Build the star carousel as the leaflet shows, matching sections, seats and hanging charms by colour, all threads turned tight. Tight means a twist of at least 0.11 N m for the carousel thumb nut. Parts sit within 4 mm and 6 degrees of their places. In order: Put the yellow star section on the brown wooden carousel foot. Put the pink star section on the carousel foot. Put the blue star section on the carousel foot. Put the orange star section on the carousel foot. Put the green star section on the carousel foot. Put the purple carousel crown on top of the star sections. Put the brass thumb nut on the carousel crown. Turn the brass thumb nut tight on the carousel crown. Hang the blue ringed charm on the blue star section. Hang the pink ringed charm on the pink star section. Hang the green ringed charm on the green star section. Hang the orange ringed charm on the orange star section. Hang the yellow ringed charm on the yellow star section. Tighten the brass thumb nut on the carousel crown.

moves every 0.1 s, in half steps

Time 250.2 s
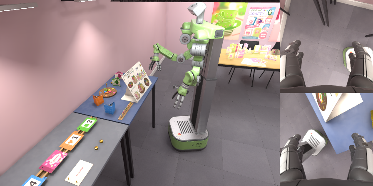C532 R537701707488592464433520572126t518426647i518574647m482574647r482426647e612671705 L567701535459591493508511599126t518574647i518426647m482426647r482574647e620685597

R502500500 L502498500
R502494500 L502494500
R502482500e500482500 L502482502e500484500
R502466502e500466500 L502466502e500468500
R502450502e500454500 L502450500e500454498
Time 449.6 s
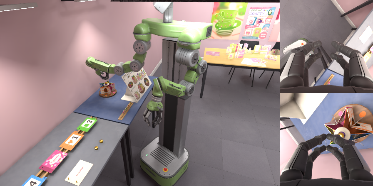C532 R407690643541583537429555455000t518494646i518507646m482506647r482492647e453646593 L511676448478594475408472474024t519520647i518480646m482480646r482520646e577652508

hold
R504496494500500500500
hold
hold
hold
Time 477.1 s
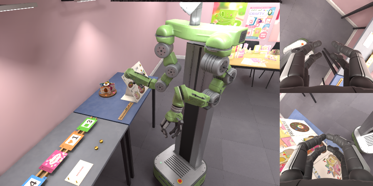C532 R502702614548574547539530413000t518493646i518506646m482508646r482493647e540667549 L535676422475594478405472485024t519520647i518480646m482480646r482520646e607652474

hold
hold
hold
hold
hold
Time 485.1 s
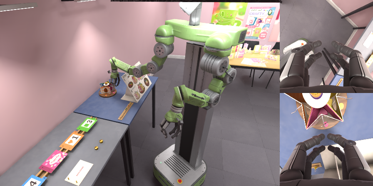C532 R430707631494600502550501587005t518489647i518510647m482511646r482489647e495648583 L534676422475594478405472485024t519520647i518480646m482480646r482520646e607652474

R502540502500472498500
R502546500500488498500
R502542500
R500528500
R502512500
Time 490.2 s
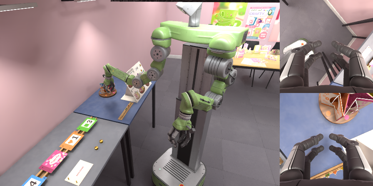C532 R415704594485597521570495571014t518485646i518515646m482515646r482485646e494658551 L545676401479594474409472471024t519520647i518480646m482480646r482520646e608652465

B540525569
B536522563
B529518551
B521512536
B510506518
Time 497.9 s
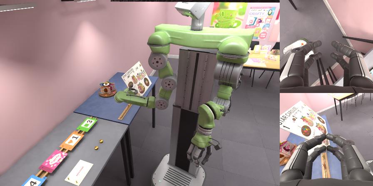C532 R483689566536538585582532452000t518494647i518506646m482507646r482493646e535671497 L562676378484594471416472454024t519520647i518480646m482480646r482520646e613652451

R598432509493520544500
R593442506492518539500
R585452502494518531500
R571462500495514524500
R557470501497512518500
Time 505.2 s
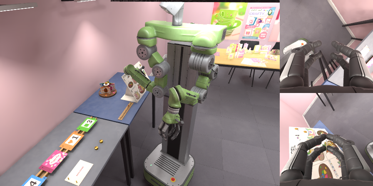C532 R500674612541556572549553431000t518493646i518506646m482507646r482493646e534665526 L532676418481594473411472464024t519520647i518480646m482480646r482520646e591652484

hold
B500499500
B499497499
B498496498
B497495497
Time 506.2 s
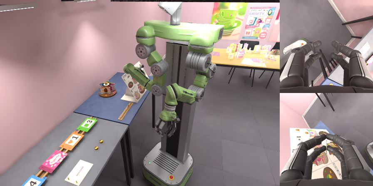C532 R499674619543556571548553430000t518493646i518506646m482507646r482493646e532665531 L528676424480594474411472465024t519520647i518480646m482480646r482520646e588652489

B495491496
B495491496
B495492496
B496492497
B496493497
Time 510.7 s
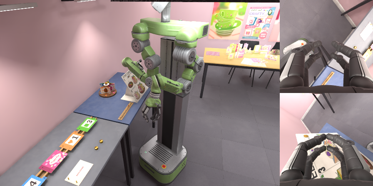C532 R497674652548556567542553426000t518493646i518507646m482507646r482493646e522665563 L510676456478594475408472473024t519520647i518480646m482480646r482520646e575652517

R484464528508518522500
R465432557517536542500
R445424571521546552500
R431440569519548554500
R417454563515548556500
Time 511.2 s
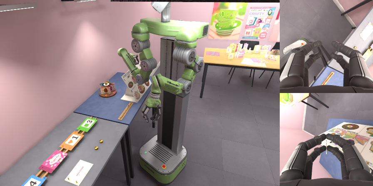C532 R485660666547565560493570429000t518493646i518507646m482507646r482493646e500666581 L509676456478594475408472473024t519520647i518480646m482480646r482520646e575652517

R409464557513548556500
R401478548511550554500
R395494540509550554500
R390510530507552552500i500496499
R388522522505554552500
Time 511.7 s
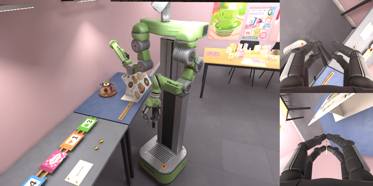C532 R457658677538581546433558453000t518493646i518506646m482507646r482493646e480651602 L509676456478594475408472473024t519520647i518480646m482480646r482520646e575652517

R386534516501558550500
R386544512499558548500i500496498
R388554504497560544500
R392560498495562542500
R398568490491564538500e453496535
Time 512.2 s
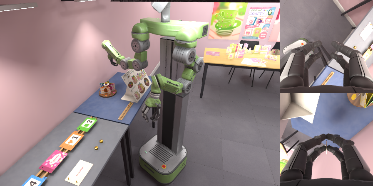C532 R428670679524593526403525499000t518493646i518506646m482507646r482493646e466643613 L509676456478594475408472473024t519520647i518480646m482480646r482520646e575652517

R404572484489566534500e458500531 Le500498500
R412578477488568528500
R416582473488568524500e464512523
R421584469486568520500
R429584467484568518500
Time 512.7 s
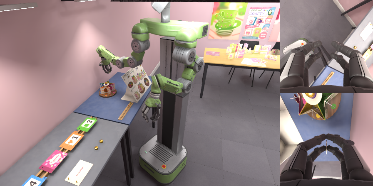C532 R405690673514599504417510555000t518493646i518506646m482507646r482493646e455643620 L509676456478594475408472473024t519520647i518480646m482480646r482520646e575652517

R443578469486560514500
R455568469488554508500
R466560471488546506500i500497499
R472552472490540504500
R484534482494524502500
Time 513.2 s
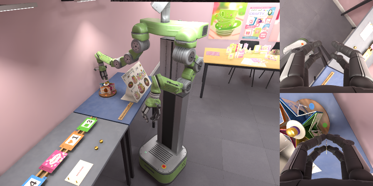C532 R395705666509599489447514583000t518493646i518506646m482507646r482493646e449644624 L509676456478594475408472473024t519520647i518480646m482480646r482520646e575652517

hold
hold
hold
R504500498500500502500
hold
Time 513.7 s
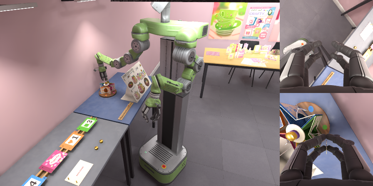C532 R394706665508599488448514584000t518493646i518506646m482507646r482493646e449644624 L509676456478594475408472473024t519520647i518480646m482480646r482520646e575652517

R500504494
R494508484
R492512478
R494512478
R498512482
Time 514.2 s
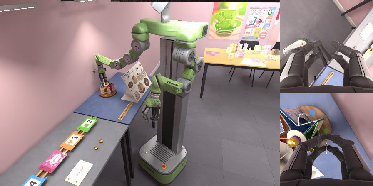C532 R392709661508599488448514584000t518493646i518506646m482507646r482493646e449646622 L509676456478594475408472473024t519520647i518480646m482480646r482520646e575652517

R504510484
R508506488
R510506490
R508504492
R506502494
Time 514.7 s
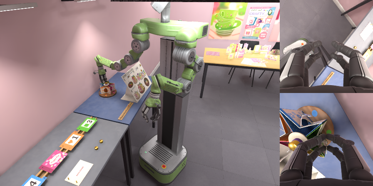C532 R393711659507599488448514584000t518493646i518506646m482507646r482493646e450649619 L509676456478594475408472473024t519520647i518480646m482480646r482520646e575652517

hold
hold
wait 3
R504496500
hold
hold
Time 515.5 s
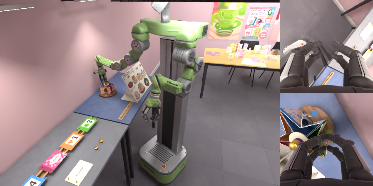C532 R394711659507599488448514584000t518493646i518506646m482507646r482493646e450649619 L509676456478594475408472473024t519520647i518480646m482480646r482520646e575652517

R504498498
hold
hold
hold
R502498500t500501500i500499499m500498499r500502499
Rt500497500i500503500m500501500r500499500
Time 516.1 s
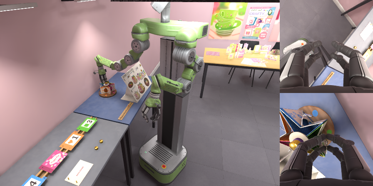C532 R394711659508599488448514584000t518493646i518507646m482507646r482493646e451649619 L509676456478594475408472473024t519520647i518480646m482480646r482520646e575652517

Rt500495501i500506501m500503501r500497501
Rr500497501
Rm500503501r500496501
Ri500501500m500501500
Rr500496501
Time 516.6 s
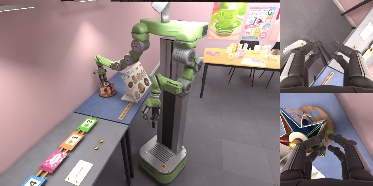C532 R394711659507599488448514584007t518488647i518512647m482511647r482491646e450649619 L509676456478594475408472473024t519520647i518480646m482480646r482520646e575652517

R502498500t500501500i500499500r500496501
hold
R502496502r500496501
R502492502
R502486502r500497501
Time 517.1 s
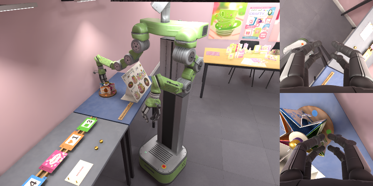C532 R393710659508599488448514584006t518489646i518511647m482510647r482487647e450648620 L509676456478594475408472473024t519520647i518480646m482480646r482520646e575652517

R500480504r500499501
R498474508500496502500r500502500
R496474510502472508500
R496478510506444514500
R498484508506430514500
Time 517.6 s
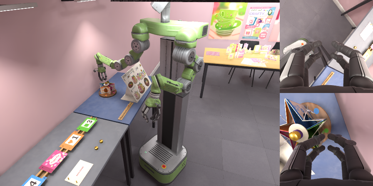C532 R392705661504600492427508568006t518489647i518511647m482510647r482489647e451648620 L509676456478594475408472473024t519520647i518480646m482480646r482520646e575652517

R496484510506426512500
R496486512506426512500
R496490512506424510500
R496494512506424506500
R494498512504426504500
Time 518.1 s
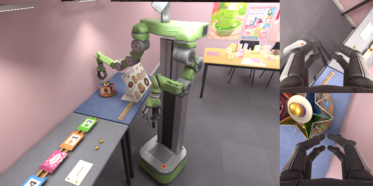C532 R390703665499600498400499508006t518489647i518511647m482510647r482489647e452649619 L509676456478594475408472473024t519520647i518480646m482480646r482520646e575652517

R494504512502426502500
R496510510498426500500
R498520504496432496500
R498528502496442496500
R500540498498462498500
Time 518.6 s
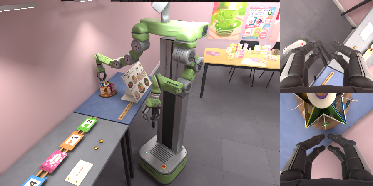C532 R389708667502600495412500452006t518489647i518511647m482510647r482489647e449644622 L509676456478594475408472473024t519520647i518480646m482480646r482520646e575652517

R500548498498482500500
R504548496500494500500
R504538498
R504522498
hold
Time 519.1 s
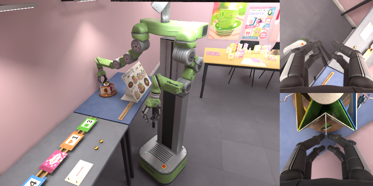C532 R389718666503600495415500448006t518489647i518511647m482510647r482489647e448645622 L509676456478594475408472473024t519520647i518480646m482480646r482520646e575652517

hold
hold
R506496492t500505500i500494500m500495500r500506500
R510496484
R512498482t500505500i500494500m500495500r500506500
R510498486t500502499i500495498m500496498r500504498
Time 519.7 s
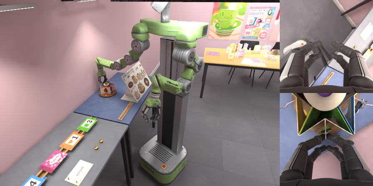C532 R390718664503600496415500448000t518493647i518507648m482507647r482493648e450648620 L509676456478594475408472473024t519520647i518480646m482480646r482520646e575652517

R510498488t500506497i500490495m500491496r500510495
R508498490t500505498i500492497m500493497r500507497
R506498494
Rt500506498i500492497m500492497r500508497
R500498502t500507497i500490495m500491496r500510496
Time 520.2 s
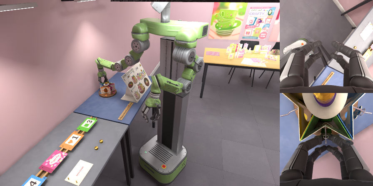C532 R391718662503600495415500448000t518494647i518506647m482506647r482494647e451650618 L509676456478594475408472473024t519520647i518480646m482480646r482520646e575652517

R498498506
R498498508
R498498508
R492496514
R490498518
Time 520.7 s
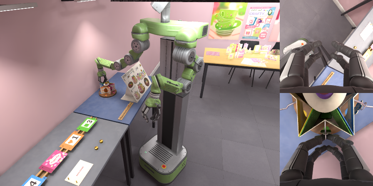C532 R390718664503600495415500448000t518494647i518506647m482506647r482494647e449647620 L509676456478594475408472473024t519520647i518480646m482480646r482520646e575652517

R494498514
hold
hold
hold
R494450498510484508500t500506497
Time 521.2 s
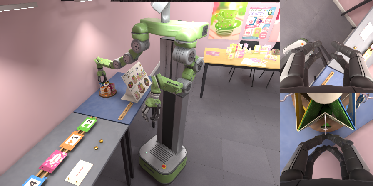C532 R389717666503600496415500447000t518494647i518506647m482506647r482494647e448645622 L509676456478594475408472473024t519520647i518480646m482480646r482520646e575652517

R488404496518470516500t500503498i500495497m500495497r500505497
R488380490522466518500t500496499i500503499m500503499r500497499
R490380482520466516500t500491500i500509500m500509500r500491500
R488380474520466514500i500509500r500491500
R487386466518466510500
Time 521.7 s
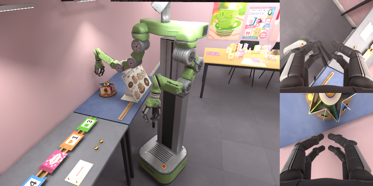C532 R384688663486598513435501424011t518486646i518513646m482513646r482487646e453650614 L510676456478594475408472473024t519520647i518480646m482480646r482520646e575652517

R487390454516468506500
R489394442512468504500i500501500r500499500
R491400428510470502500
R495410420508470500500
R499422408506472496500
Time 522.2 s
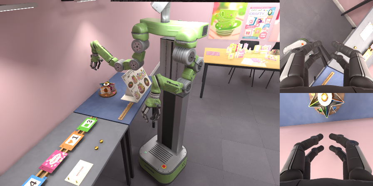C532 R381663646479596519457508410014t518485647i518515647m482515647r482485647e453644606 L509676456478594475408472473024t519520647i518480646m482480646r482520646e575652517

R500434400504472494500
R504458390504472494500
R508484386504474494500
R514520390504478492500t500501500
R518550402504480492500m500499500
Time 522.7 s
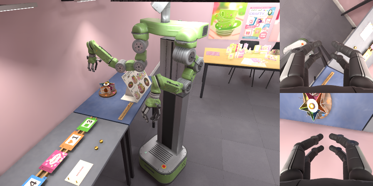C532 R383659619481596519478514403013t518485646i518515647m482515647r482485647e457640593 L509676456478594475408472473024t519520647i518480646m482480646r482520646e575652517

R523580424506484494500
R523596446508488496500
R521594466510492498500
R518580480508496500500
R514568490506498500500
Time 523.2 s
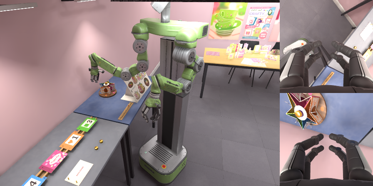C532 R387681608481595524487522403013t518486646i518515647m482514647r482485647e466656586 L509676456478594475408472473024t519520647i518480646m482480646r482520646e575652517

R514560496506498500500
R512556496506498502500
R512556496506498502500
R512556496508498502500
R514554498506498500500
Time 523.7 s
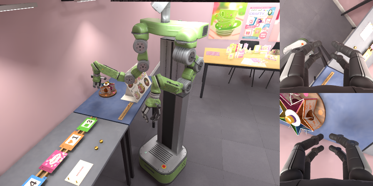C532 R390696607481593530488528405013t518486646i518515647m482514647r482485647e473665584 L509676456478594475408472473024t519520647i518480646m482480646r482520646e575652517

R510534498504498500500
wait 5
R502498502
hold
R502498502
hold
hold
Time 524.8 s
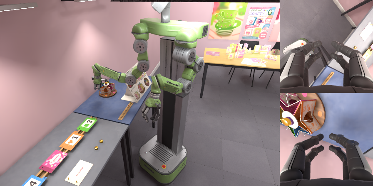C532 R390699607480593531489529405013t518486646i518515647m482514647r482485647e475666583 L509676456478594475408472473024t519520647i518480646m482480646r482520646e575652517

hold
B503505496
B509515489
B516527480
B522536473
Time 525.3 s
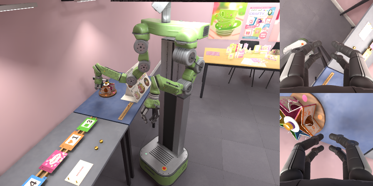C532 R394700607482593531485528405013t518486646i518515647m482514647r482485647e478666579 L507676451478594475407472477024t519520647i518480646m482480646r482520646e575652510

B528545466
B533551461
B536556458
B536557457
B536557457
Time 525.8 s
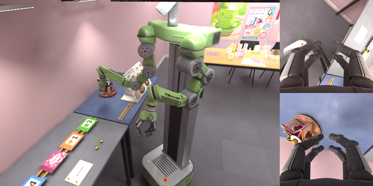C532 R408699594486593534472529409013t518486646i518515647m482514647r482485647e487666558 L498676424474594480405472490024t519520647i518480646m482480646r482520646e574652476

B535554458
B532549461
B527543467
B522535474
B516526481
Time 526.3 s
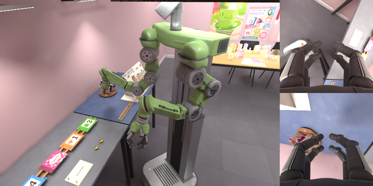C532 R418699584490593536461529413013t518486646i518515647m482514647r482485647e492666538 L487677404472595483404472501024t519520647i518480646m482480646r482520646e568652445

B509514489
hold
hold
hold
hold
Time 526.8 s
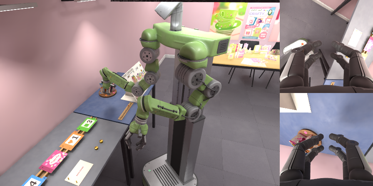C532 R419700585491593535460529413013t518486646i518515647m482514647r482485647e493666535 L486676405472594483404472503024t519520647i518480646m482480646r482520646e567652441

hold
hold
hold
hold
hold
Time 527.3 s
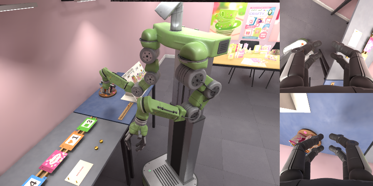C532 R419699584491593535460529413013t518486646i518515647m482514647r482485647e493666535 L485676403472594483404472503024t519520647i518480646m482480646r482520646e566652441

hold
R475520483491476503500
R453540461483452506500
R455554448488438502500
R473556446501434496500
